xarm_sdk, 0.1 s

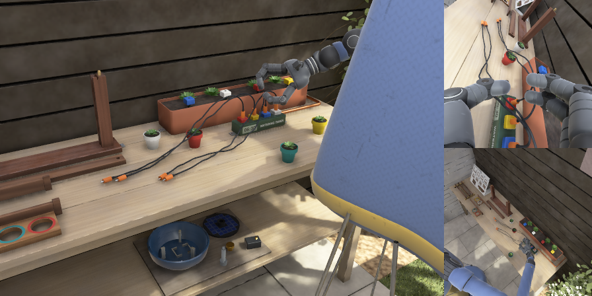R 724 -479 188, 58 68 -44, 76 -26 59, 23, tips 0 -23 159, 15 22 160, -15 22 160. Base. Camera -83 630 687, 59 -66 -47, -74 -67 2
arm.set_servo_cartesian([724.2, -478.8, 188.4, 127.0, -42.3, 113.0])
arm.set_gripper_position(126)
arm.move_thumb(0.0, -23.3, 158.6)
arm.move_index(15.2, 21.7, 159.8)
arm.move_middle(-15.2, 21.8, 159.8)
base.move(0.0, 0.0, 0.0)

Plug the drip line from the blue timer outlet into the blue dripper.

arm.set_servo_cartesian([727.8, -436.5, 192.4, 129.6, -25.1, 121.6])
arm.set_gripper_position(125)
arm.move_thumb(0.0, -24.1, 158.6)
arm.move_index(15.2, 21.6, 159.9)
arm.move_middle(-15.2, 21.7, 159.8)
base.move(0.1, 0.0, 0.0)
